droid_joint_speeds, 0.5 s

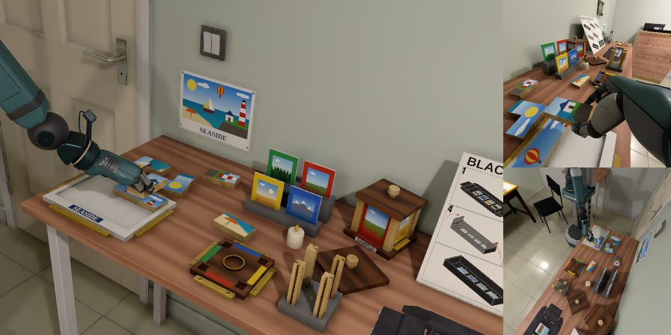R joints -43 40 109 -19 51, 496 464 95, -5 60 -80, 100 9 0, 27, tips 15 17 124, 15 74 125, 6 45 62. Torso joints 618. Base. Camera 1120 -217 664, -40 78 -48, 86 50 11

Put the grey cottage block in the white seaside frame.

[0.00, 0.00, 0.00, 0.00, 0.00, 0.88, -0.002, -0.002, 0.000, 0.000, 0.000, 0.000, 0.000, 0.000, 0.000, 0.000, -0.170, 0.000, -0.002]
